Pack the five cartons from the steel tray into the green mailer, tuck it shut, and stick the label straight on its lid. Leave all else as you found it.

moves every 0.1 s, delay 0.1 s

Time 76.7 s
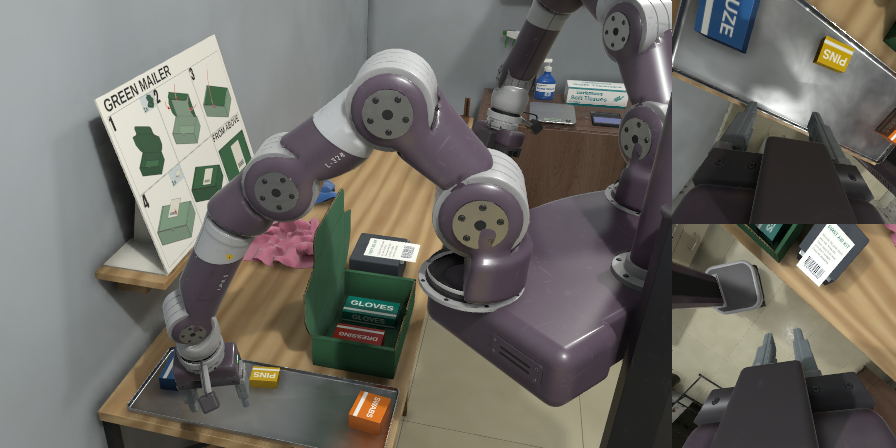C529 R576649560479597485443500582028e601536532 L450696455507596529600491505074e485581431

L459495532512504501500
L461489536513507502500
Re500501502 L469489532515510505500e486521503
Re499500502 L479491525516511508500e489516500
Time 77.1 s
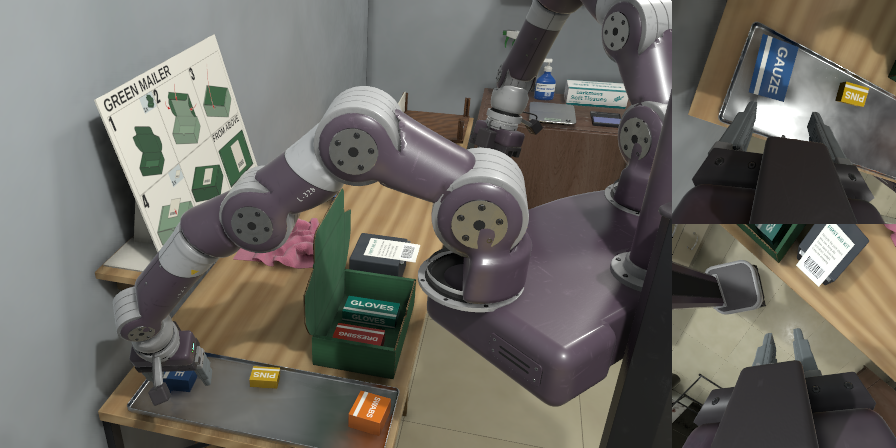C529 R576649561479597485443500582028e601536532 L432694469510589544600492494074e477593433

Re499500502 L490494513511507506500e494509499
L497497503
hold
hold
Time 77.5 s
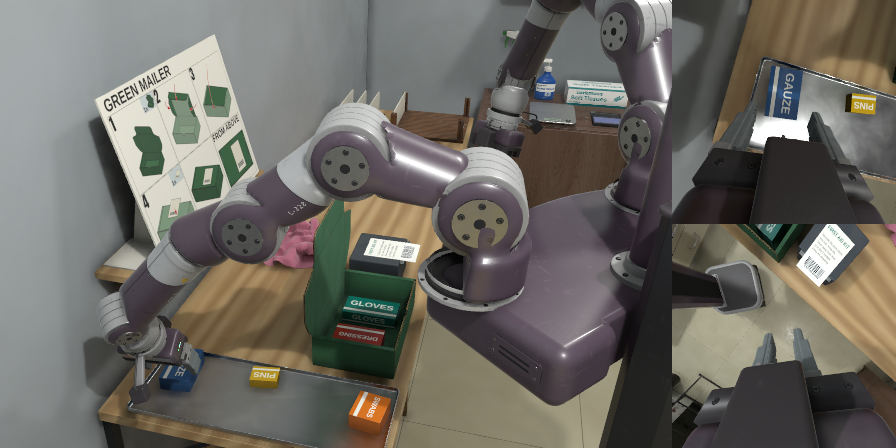C529 R576649560479597485443500582028e601536532 L428692474509584554599500484074e474597433

hold
hold
L502499501
hold
hold
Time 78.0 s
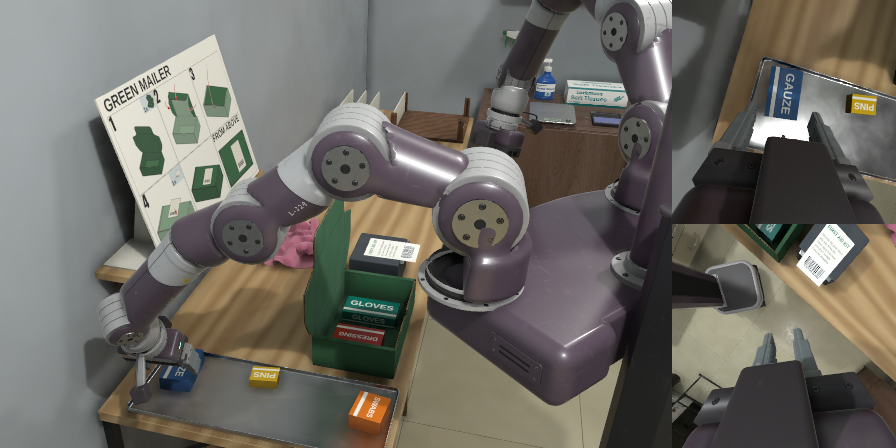C529 R576649561479597485443500582028e601536532 L428692474508584554599500485074e474597433

hold
L503508508500499500500
L505517515
L504521511500499500500
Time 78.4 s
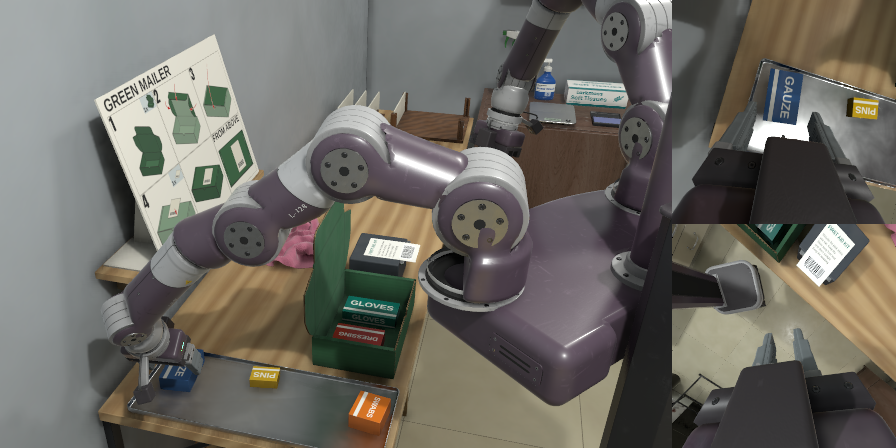C529 R576649560479597485443500582028e601536532 L429695477508584554599500485074e474599434

Re500501502 L502520504e497516503
L501512499
hold
hold
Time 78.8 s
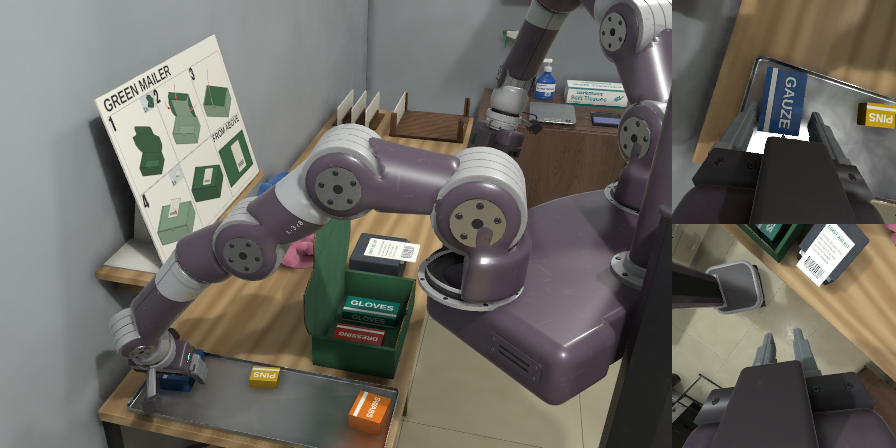C529 R576649561479597485443500582028e601536532 L430702479508584554599500486074e474605436

L501498500500500501473
hold
L501499500
hold
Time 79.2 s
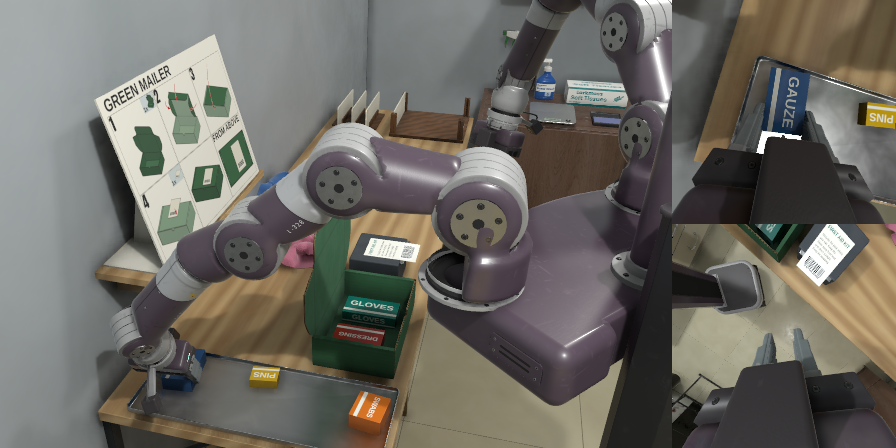C529 R576649561479597485443500582028e601536532 L430702479507584554599500486053e474605436

hold
L501499499500500500492
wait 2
L501488500499501501500
L502478497499504502500
L507481485496512505500
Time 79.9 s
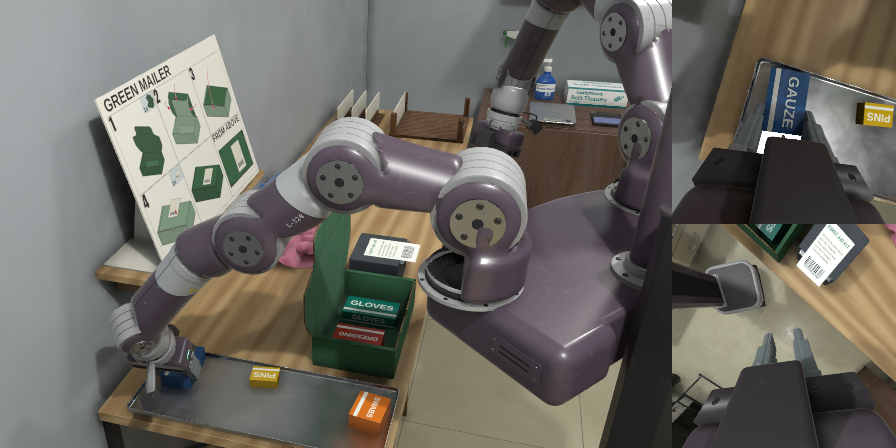C529 R576649561479597485443500582028e601536532 L429698479507584553599502485053e474603436

L513489471493517507500
L520494456491512504500
L525496446489503500500
L529495447487491495500
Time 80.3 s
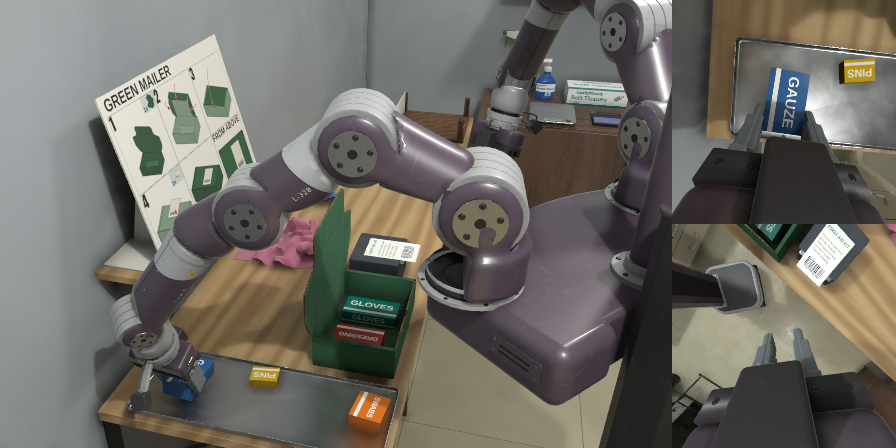C529 R576649561479597485443500582028e601536532 L435694464509590543595506468053e475592432

L531492457485480491500
L531487477483473489500
L529483496483469488500
L528481508483469489500
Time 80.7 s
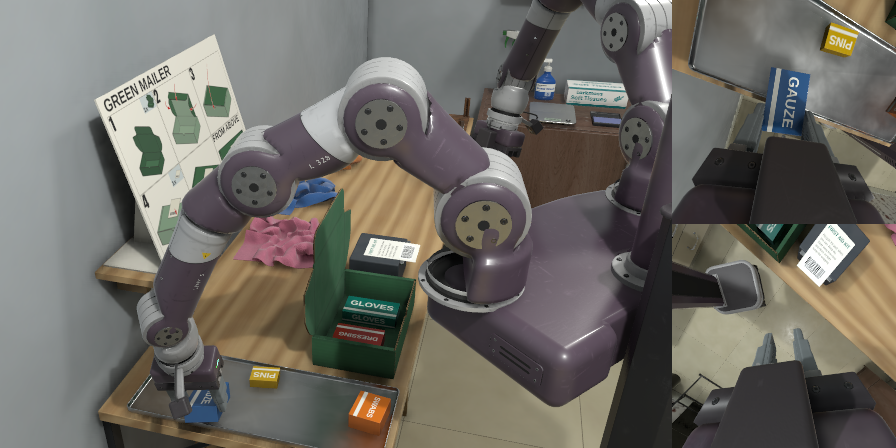C529 R576649560479597485443500582028e601536532 L448690449510596525599490501053e479578428

L527481513482471492500
L528483513481474495500
L530484511481478498500
L535485508481481501500
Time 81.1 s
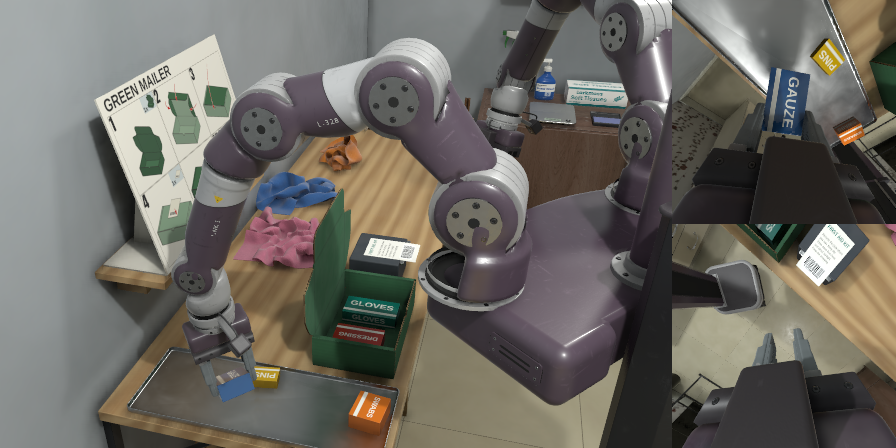C529 R576649561479597485443500582028e601536532 L459683454512599504588487545053e482565440

L539486506481483503500
L545487504482485506500
L551488502485487509500
L553489503490489512500
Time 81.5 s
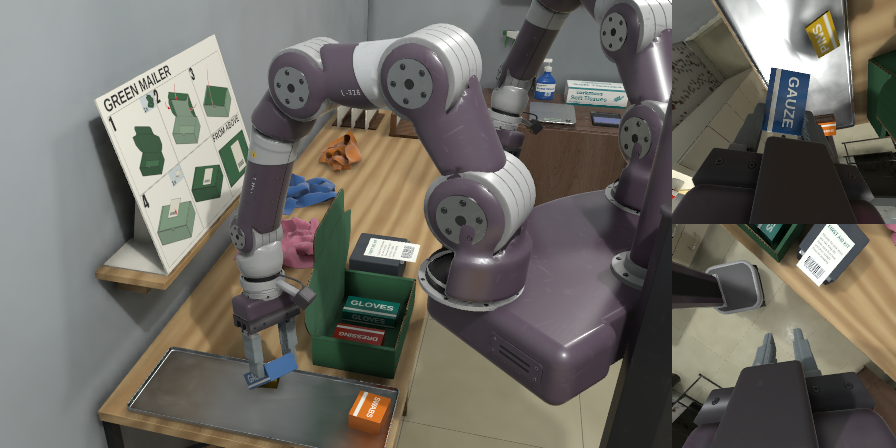C529 R576649561479597485443500582028e601536532 L477678457507598479574509566053e493558452

L551491506495491515500
L546493511500492516500
L541495516504492517500
L536497524508491517500e546499503
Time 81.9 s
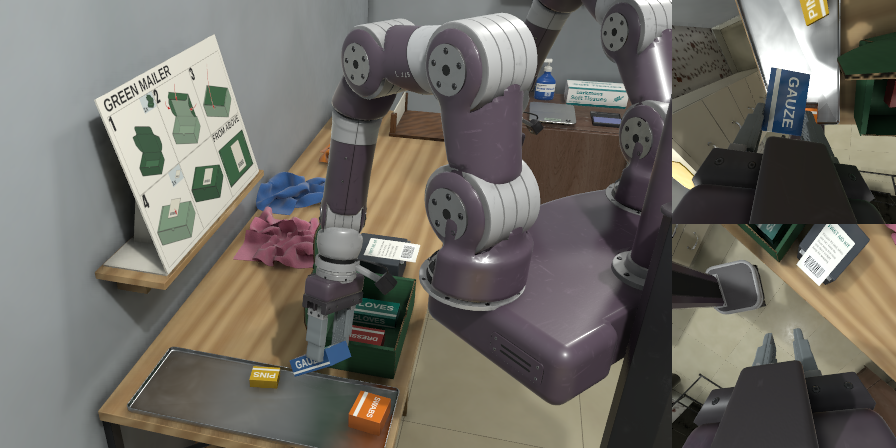C529 R576649561479597485443500582028e601536532 L498674461487596474560529575053e515553458

L531497533511491516500e539500508
Re500501500 L526498545515489515500e535504511
Re500500501 L523501555518488515500e531509515
Re500500502 L518505560521488514500e527516520
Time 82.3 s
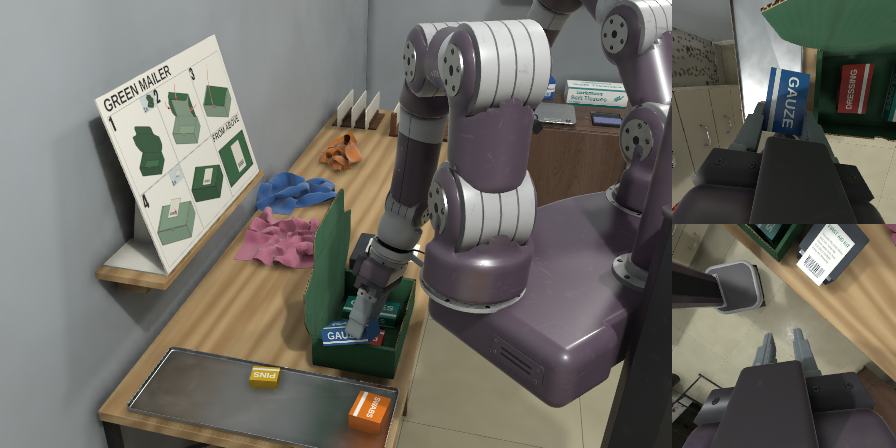C529 R576649561479597485443500582028e601536532 L511673478465593487539527588053e534554461

Re500500502 L513509561523490512500e522521520
Re500500502 L508515549521494510500e518527515
Re500500502 L504519532517498509500e514530509
L502512515511501506500
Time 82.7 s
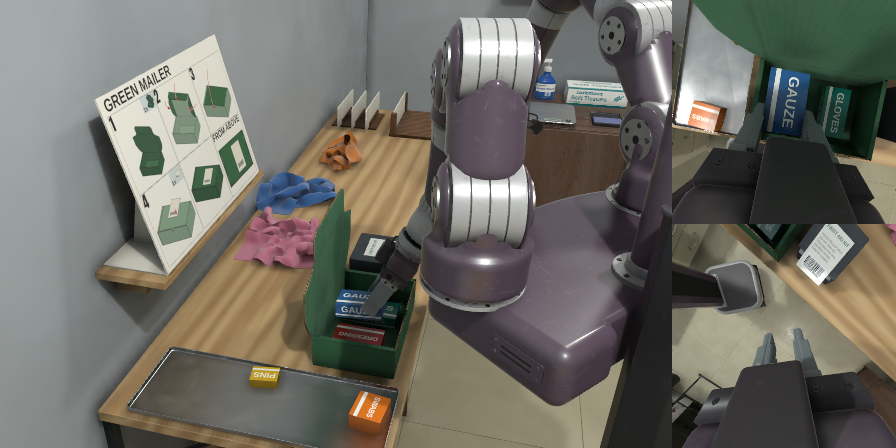C529 R576649561479597485443500582028e601535532 L516679501450586507524506597053e544563470

L501503504
hold
hold
hold
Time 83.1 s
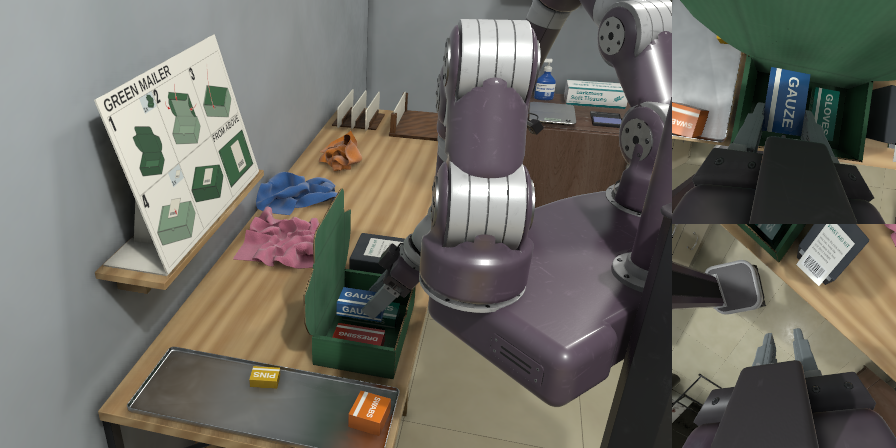C529 R576649561479597485443500582028e601535533 L517681504447584514525500597053e546568470

hold
L499500499
hold
L499500498
